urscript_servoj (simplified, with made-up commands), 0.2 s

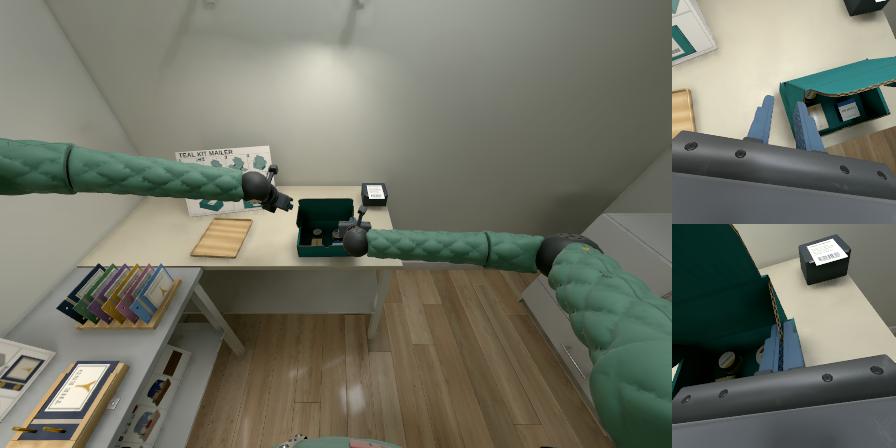R joints 64 37 -93 111 -5 -75 95, 820 -64 941, 92 -1 -40, -2 -100 -1, 2. L joints 101 49 -120 115 46 -44 61, 813 182 1024, 61 -22 -76, -44 -89 -9, 25. Torso joints 777. Base. Head 0 42. Camera 147 3 1542, 74 0 -68, 0 -100 0
right: servoj([1.1143, 0.6385, -1.6189, 1.9385, -0.0899, -1.3131, 1.6557])
right: rq_move(250)
left: servoj([1.7619, 0.8506, -2.0893, 2.0089, 0.8023, -0.7762, 1.0701])
left: rq_move(197)
set_torso([0.777])
set_base([0.000, 0.000, 0.0000])
set_head([-0.0005, 0.7342])

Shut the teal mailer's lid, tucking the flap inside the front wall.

right: servoj([1.1133, 0.6373, -1.6205, 1.9369, -0.0980, -1.3181, 1.6569])
right: rq_move(255)
left: servoj([1.8722, 0.7927, -2.1741, 1.9052, 1.1520, -0.6356, 0.6433])
set_base([0.000, 0.000, 0.0003])
set_head([0.0016, 0.7342])
